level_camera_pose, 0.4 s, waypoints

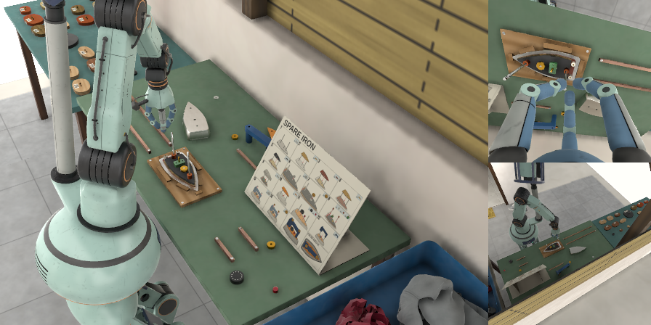R -261 1073 1506, 0 100 0, -21 0 98, 13, tips 0 -14 146, 13 7 147, -13 7 147. Base. Camera 1246, 0 63 78, 100 0 0
R435768626500600500479500598013t500500500i500500500m500500500 B500500500

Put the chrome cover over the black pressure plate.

R435768627500600500479500598013 B467558501
